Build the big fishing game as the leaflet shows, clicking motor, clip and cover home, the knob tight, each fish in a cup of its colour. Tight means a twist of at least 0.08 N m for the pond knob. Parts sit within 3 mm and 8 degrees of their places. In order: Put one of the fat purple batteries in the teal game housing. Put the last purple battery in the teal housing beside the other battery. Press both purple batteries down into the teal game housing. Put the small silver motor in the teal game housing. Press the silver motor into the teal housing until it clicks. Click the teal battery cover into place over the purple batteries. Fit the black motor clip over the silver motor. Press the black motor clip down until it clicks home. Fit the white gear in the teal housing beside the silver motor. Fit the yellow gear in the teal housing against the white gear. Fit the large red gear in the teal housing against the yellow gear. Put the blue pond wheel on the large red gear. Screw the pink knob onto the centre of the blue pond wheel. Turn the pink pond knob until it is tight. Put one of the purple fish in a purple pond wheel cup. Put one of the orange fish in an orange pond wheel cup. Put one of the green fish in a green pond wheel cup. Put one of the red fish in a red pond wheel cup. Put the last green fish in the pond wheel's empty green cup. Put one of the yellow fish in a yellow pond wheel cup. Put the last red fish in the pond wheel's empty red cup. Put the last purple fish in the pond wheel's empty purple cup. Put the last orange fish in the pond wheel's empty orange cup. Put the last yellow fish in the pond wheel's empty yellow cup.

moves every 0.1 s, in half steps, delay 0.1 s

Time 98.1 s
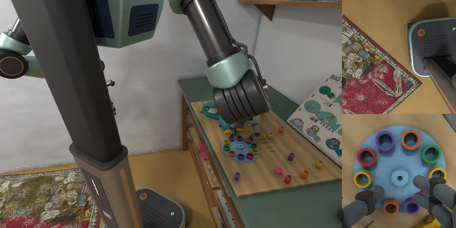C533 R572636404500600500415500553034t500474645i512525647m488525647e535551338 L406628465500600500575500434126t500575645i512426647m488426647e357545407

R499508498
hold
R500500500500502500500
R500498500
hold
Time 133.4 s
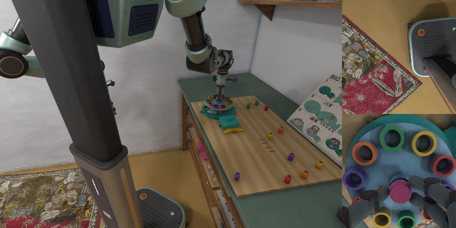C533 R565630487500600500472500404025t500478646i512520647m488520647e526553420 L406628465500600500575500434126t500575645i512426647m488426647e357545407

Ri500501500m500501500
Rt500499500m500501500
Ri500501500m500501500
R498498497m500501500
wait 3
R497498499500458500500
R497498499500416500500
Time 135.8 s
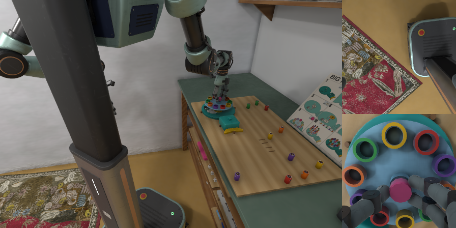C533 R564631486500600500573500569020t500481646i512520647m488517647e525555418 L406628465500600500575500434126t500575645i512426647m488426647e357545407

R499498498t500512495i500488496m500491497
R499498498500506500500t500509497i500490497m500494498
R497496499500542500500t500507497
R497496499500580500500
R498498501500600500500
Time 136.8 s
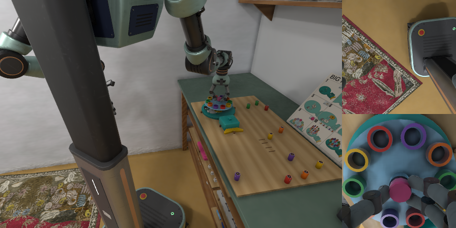C533 R563631486500600500594500465017t500483645i512518647m488515646e525554419 L406628465500600500575500434126t500575645i512426647m488426647e357545407

R501498502500604500500m500493498
R503498501500604500500
R502498499500604500500t500508497i500492498m500496499
R503498498500602500500t500509496i500491497m500495498
R505498497500602500500t500511496i500490497m500495498
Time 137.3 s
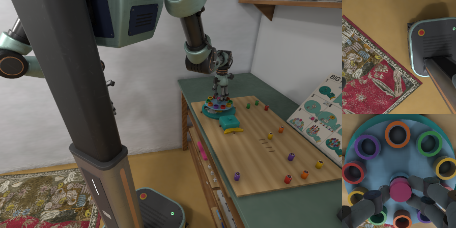C533 R563631487500600500528500404016t500483645i512518647m488514646e526554420 L406628465500600500575500434126t500575645i512426647m488426647e357545407

R507498496499600498500t500512495i500488496
R502498496500564500500i500490496m500494498
Ri500492497m500492497
Ri500493497m500490497
R496498498500502500500
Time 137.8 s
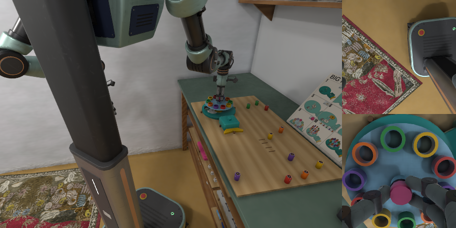C533 R565631487500600500473500404016t500483645i512515646m488517646e526554419 L406628465500600500575500434126t500575645i512426647m488426647e357545407

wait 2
R496496498t500509497i500495498m500493498
Rt500503499i500498499m500497499
R496496498t500499500i500501500m500501500
Rt500498500i500502500m500502500
Rt500497500i500504500m500503500
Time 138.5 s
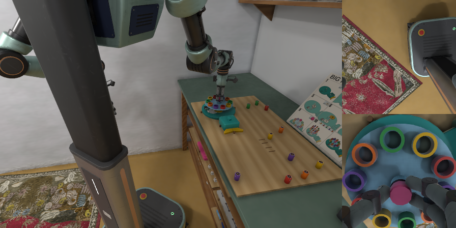C533 R564631487500600500472500404020t500480646i512517646m488518646e526554419 L406628465500600500575500434126t500575645i512426647m488426647e357545407

R499496498t500497500i500504500m500504500
Rm500502500
Ri500503500m500501500
R501480497t500499500m500501500
R501458497t500502500i500499500m500499500
R513452471500498500500t500503499i500498500
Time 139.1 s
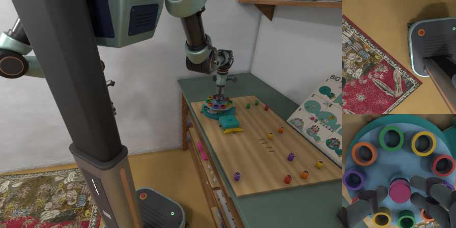C533 R564628487500600500472500404027t500477646i512522646m488521646e525554419 L406628465500600500575500434126t500575645i512426647m488426647e357545407

R531462434500496500500t500501500i500499500m500500501
R547480406500496500500t500503499i500498500m500498500
R553496400500496500500t500500501i500499500m500499500
R555508396498494501500
R553512400498494501500t500499500
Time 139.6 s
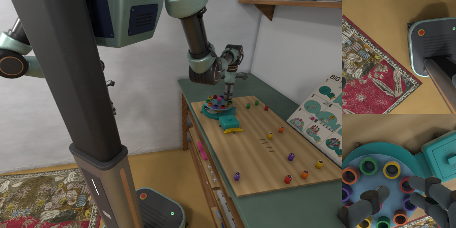C533 R574622468500600500475500403023t500480645i512519646m488520647e531561400 L406628465500600500575500434126t500575645i512426647m488426647e357545407

R551512401500496500500
R549512402500496500500
R549512402500494500500
R551512401
R551512401500496500500
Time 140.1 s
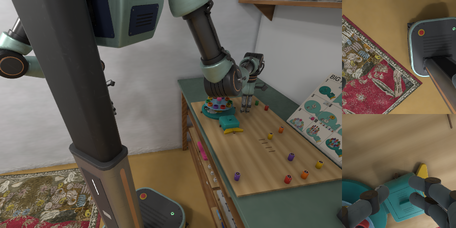C533 R588626442500600500480500402023t500479645i512519646m488520647e541560377 L406628465500600500575500434126t500575645i512426647m488426647e357545407

R551512401500496500500
R551512401500494500500
R549512402500494500500
R550512399
R551512401500496500500
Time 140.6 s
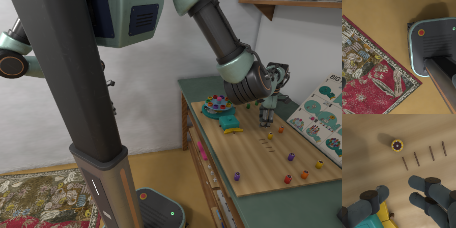C533 R602629417500600500484500401023t500479645i512519646m488520647e551551358 L406628465500600500575500434126t500575645i512426647m488426647e357545407

R549514402500494500500
R549514405
R545514414500496500500
R537514428500496500500
R525514448
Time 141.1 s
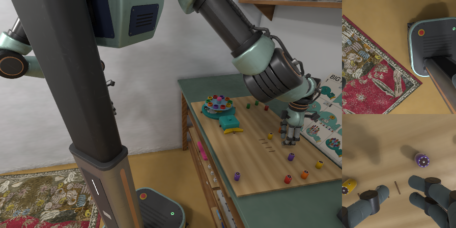C533 R614633393499600500488500401023t500479645i512519646m488520647e556543349 L406627465500600500575500434126t500575645i512426647m488426647e357545407

R515510466499498498500
R507502484
hold
hold
hold
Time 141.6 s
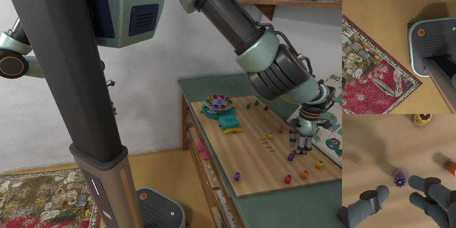C533 R618635386500600500489500401023t500479645i512519646m488520647e557542348 L406628465500600500575500434126t500575645i512426647m488426647e357545407

hold
hold
hold
R498498504
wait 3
R499520498
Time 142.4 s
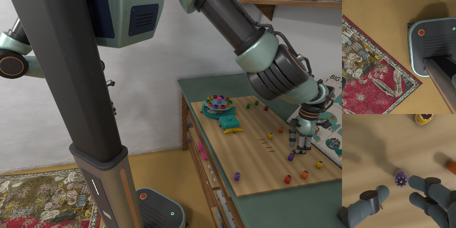C533 R617635387500600500489500401023t500479645i512519646m488520647e557542349 L406628465500600500575500434126t500575645i512426647m488426647e357545407

R498542497
R496544500
R498528501t500503500i500496500m500496500
R498516501t500504500m500495500
R497506499i500495500
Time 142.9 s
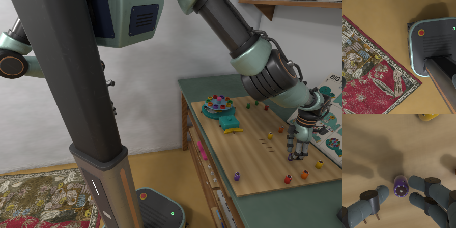C533 R617644387500600500489500401020t500481645i512518646m488518647e556547356 L407628465500600500575500434126t500575645i512426647m488426647e357545407

R497502499t500504500i500495500m500495500
Rt500504500i500495500m500495500
Rt500504500i500495500m500495500
Rt500501500i500499500m500499500
Rt500503499i500498499m500498499
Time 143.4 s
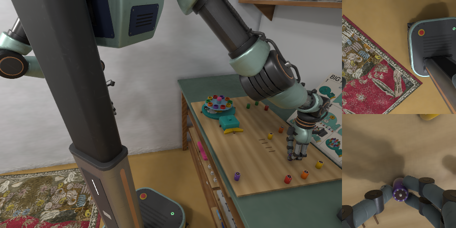C533 R617645387500600500489500401011t500485646i512512647m488513647e555547356 L406628465500600500575500434126t500575645i512426647m488426647e357545407

Rt500506497i500495498m500496498
R499494498t500508496i500494497m500494497
R499476498
R496458505t500508497i500493497m500494498
R475456533502492499500i500493498
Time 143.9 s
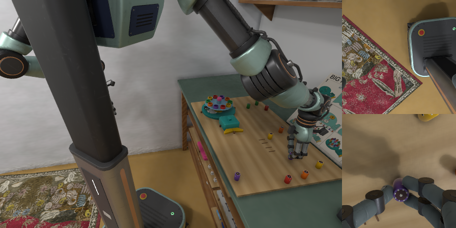C533 R617640387500600500489500401009t500486644i512512646m488512646e556545352 L407628465500600500575500434126t500575645i512426647m488426647e357545407

R453466562500484500500t500507498
R441474581500480500500
R437476590501480502500
R439480586501480502500
R440480588500480500500
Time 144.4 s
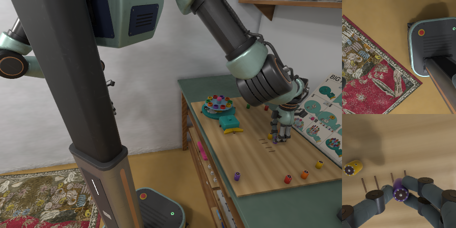C533 R603634406500600500506500400009t500486645i512512647m488512646e551549353 L406628465500600500575500434126t500575645i512426647m488426647e357545407

R439482586500480500500
R439480586500480500500
R440482584500480500500
R438480585501480502500
R438482585501480502500
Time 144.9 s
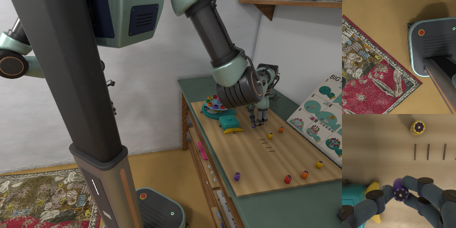C533 R588629429500600500524500403009t500486645i512512647m488512646e541559365 L406628465500600500575500434126t500575645i512426647m488426647e357545407

R440482584500480500500
R441482585500480500500
R441480585500480500500
R438480585500480500500
R439482582500482500500
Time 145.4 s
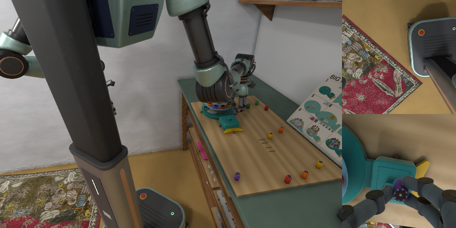C533 R572625451500600500541500409009t500486645i512512647m488512646e529565384 L406628465500600500575500434126t500575645i512426647m488426647e357545407

R441486581500482500500
R444492579500482500500
R451502570500482500500
R459510556500486500500
R471512538500490500500
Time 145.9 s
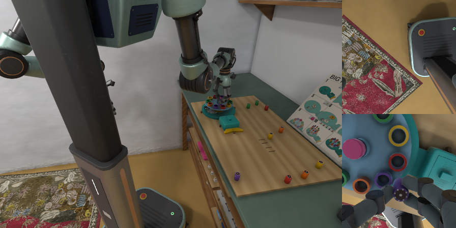C533 R559624470500600500554500416009t500486645i512512647m488512646e518564403 L406628465500600500575500434126t500575645i512426647m488426647e357545407

R484506521502494499500
R493502508
hold
hold
hold
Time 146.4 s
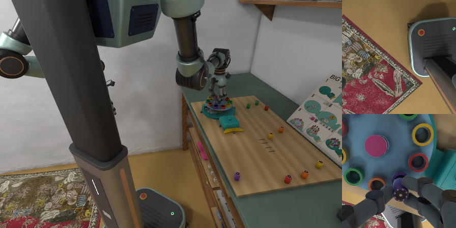C533 R557625474500600500557500418009t500486645i512512647m488512646e516563405 L406628465500600500575500434126t500575645i512426647m488426647e357545407

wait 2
R500498496
hold
R500500496
R501498497
R501498497
hold
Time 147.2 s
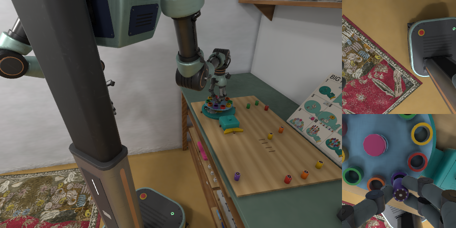C533 R557625473500600500557500418009t500486645i512512647m488512646e516563405 L406628465500600500575500434126t500575645i512426647m488426647e357545407

R499502498
R499508498
R500514496
R501516497
R501516497
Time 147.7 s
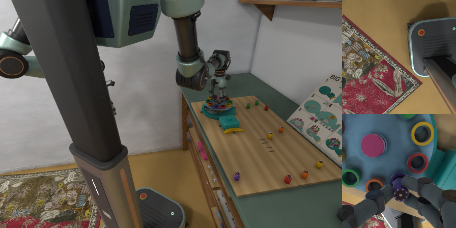C533 R557628473500600500557500418009t500486645i512512647m488512646e516563404 L406628465500600500575500434126t500575645i512426647m488426647e357545407

R499514498
R499510498
R499504498
hold
hold
R499500498t500506498i500495498m500497499
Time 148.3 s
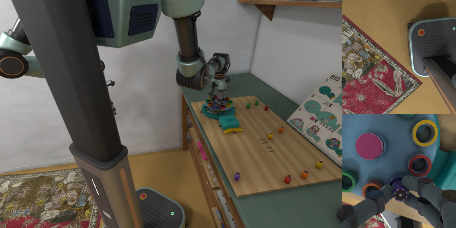C533 R557631473500600500557500418009t500486645i512512647m488512646e517563405 L406628465500600500575500434126t500575645i512426647m488426647e357545407

R501502497t500502499i500498499m500499499
Rt500499500i500501500m500501500
Rt500498500i500502500m500502500
R499498498t500497500i500503500m500503500
Rt500496500i500504500m500504500
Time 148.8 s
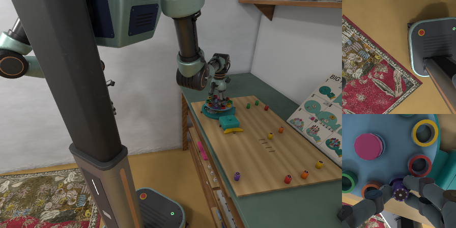C533 R557631473500600500557500418013t500484645i512514647m488514646e517563405 L406628465500600500575500434126t500575645i512426647m488426647e357545407

hold
R499482498t500499500i500504500m500503500
R499458498i500502500
R513450474t500499500i500503500m500503500
R533458437
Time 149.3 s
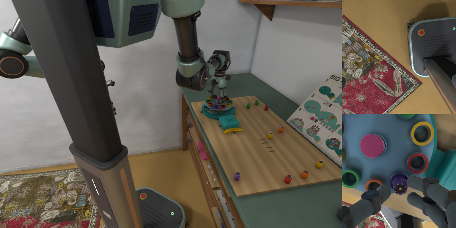C533 R558624472500600501557500417020t500481645i512518647m488518646e517564403 L406628465500600500575500434126t500575645i512426647m488426647e357545407

R549478409498500501500t500498500
R556494401
R555506399
R553510400
R554510402
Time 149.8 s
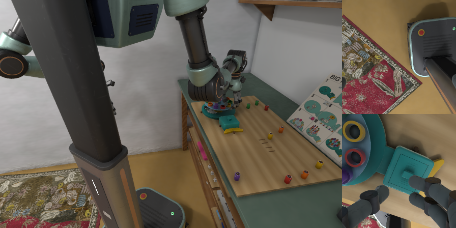C533 R570623450500600500557500418023t500479645i512520647m488520646e525566385 L406628465500600500575500434126t500575645i512426647m488426647e357545407

R554510402
R552510403
R554510402
R554510402
R554512402
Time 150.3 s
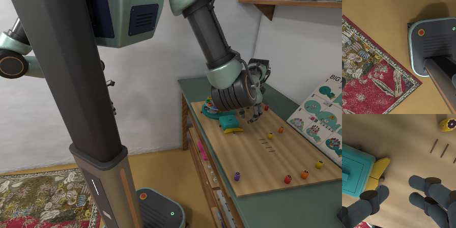C533 R585626422500600500557500418023t500479645i512520647m488520646e542556356 L406628465500600500575500434126t500575645i512426647m488426647e357545407

R553510404
R553510404
R552510403
R550510404
R552510403
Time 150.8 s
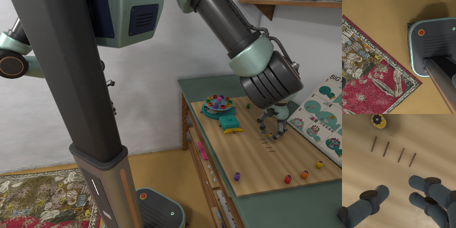C533 R599629396500600500557500418023t500479645i512520647m488520646e553541340 L406628465500600500575500434126t500575645i512426647m488426647e357545407

R553510404
R551510405
R550512406
R548514415
R540516426
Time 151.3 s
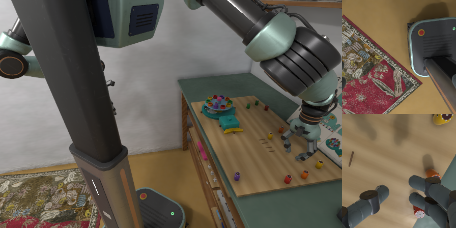C533 R613633372499600500556500417023t500479645i512520647m488520646e558531335 L406627465500600500575500434126t500575645i512426647m488426647e357545407

R527512447
R516508468
R509504483
hold
hold
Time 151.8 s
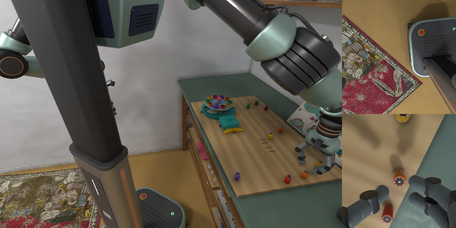C533 R618635364500600500557500418023t500479645i512520647m488520646e558532337 L406627465500600500575500434126t500575645i512426647m488426647e357545407

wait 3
R497496502
hold
hold
R498502501
R498522501
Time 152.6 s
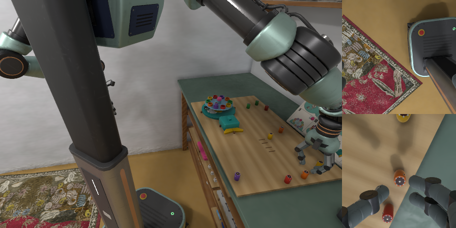C533 R618635364500600500557500418023t500479645i512520647m488520646e558532336 L406627465500600500575500434126t500575645i512426647m488426647e357545407

R498542501
R498542504
R498530504t500504500i500495500m500496500
R498516501
R497506499t500504500i500495500m500496500
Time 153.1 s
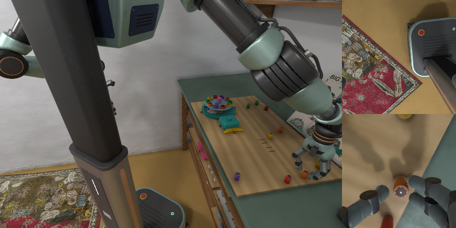C533 R618644364499600500557500418020t500481645i512518647m488518646e556540343 L407627465500600500575500434126t500575645i512426647m488426647e357545407

Rt500504500i500494500m500495500
Rt500504500i500495500
Rt500504500i500495500m500495500
Rt500501500i500499500m500499500
Rt500504498i500497498m500497499
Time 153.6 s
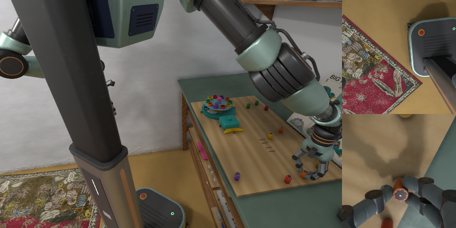C533 R618644364500600500557500418011t500485646i512512647m488513647e556540344 L406627465500600500575500434126t500575645i512426647m488426647e357545407

Rt500507497i500495497m500495498
R500496500t500508496i500493497m500494497
R500478500i500494498
R494458506t500508497m500493497
R471452533500498500500
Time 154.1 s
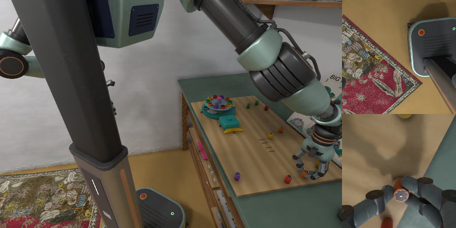C533 R618642364500600500556500417008t500486645i512511646m488513646e556537340 L407627465500600500575500434126t500575645i512426647m488426647e357545407

R446458562
R431462580500498500500
R431462580500498500500
R432464581500496500500
R432464581
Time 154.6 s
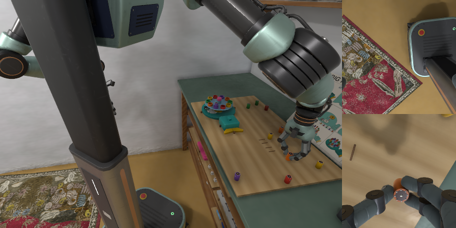C533 R605633379500600500558499418008t500487645i512511646m488513646e556532333 L406628465500600500575500434126t500575645i512426647m488426647e357545407

R433464580501498502500
R434464578501498502500
R434466578
R436472577500498500500
R433492580500496500500
